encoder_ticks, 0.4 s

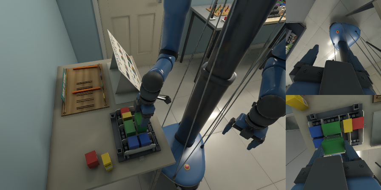R joints -21 -16 127 -9 -105 52, 341 -150 150, 14 -10 -98, -55 -83 0, 67. L joints 6 -49 144 0 -96 -6, 150 223 153, 0 0 -100, 0 -100 0, 94. Torso joints 845. Base. Camera 645 98 762, -51 -41 -76, -65 76 3
1809,1865,3496,1950,852,2636,67,2115,1491,3692,2048,961,1979,94,845,0,0,2048

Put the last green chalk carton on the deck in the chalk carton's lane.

1809,1860,3494,1950,861,2638,65,2115,1491,3692,2048,961,1979,94,845,0,0,2048
